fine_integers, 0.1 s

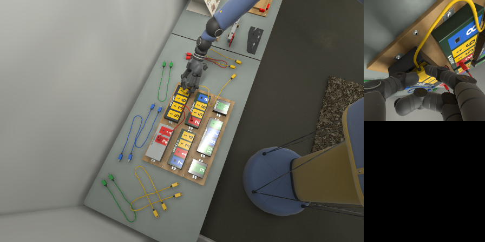R 755 -413 920, 34 66 -68, -53 72 44, 0, tips 0 -22 166, 15 9 174, -15 -26 118. Base. Camera 703 134 2005, 6 -32 -95, -100 -4 -5
75502,-41318,92038,-5632,24145,8337,0,0,-2156,16568,1517,931,17443,-1517,-2583,11831,0,0,0

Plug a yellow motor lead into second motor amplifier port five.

75511,-41315,92086,-5637,24143,8336,0,0,-1898,16413,1517,539,17290,-1517,-2505,11824,-1,-1,0
